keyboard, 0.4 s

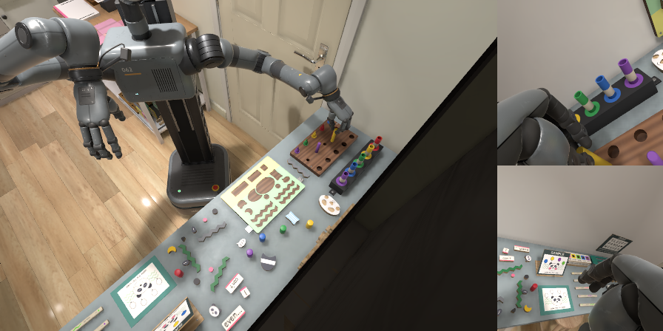R -345 505 410, 0 100 0, 8 0 -100, 96, tips 17 -13 122, 29 106 123, 6 107 125, -18 107 121. L 332 828 683, 4 100 -3, -75 5 66, 5, tips 17 -35 124, 24 -57 125, 6 -57 125, -13 -40 62. Base. Camera 967, -2 85 53, 100 3 0

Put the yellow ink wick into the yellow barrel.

L> d69 r50 s33 k6 q8 l9 x5
